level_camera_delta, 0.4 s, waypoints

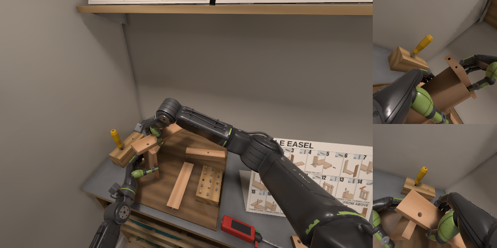R -138 448 475, -2 100 4, -67 -5 74, 53, tips 13 10 124, 22 78 125, 3 79 125, -13 80 122, -28 74 109. L -163 532 426, 72 0 69, 69 1 -72, 96, tips 15 12 123, 21 -106 124, 4 -106 126, -12 -107 122, -28 -105 102. Base. Head -13 38. Camera 636, 0 61 79, 100 0 0

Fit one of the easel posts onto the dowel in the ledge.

R499512497499500500485t506551482i499472493m501483496r500493499l501500500 L505511505500500501500t500499501i500501501m500500500r500501500l501501500 B500500500
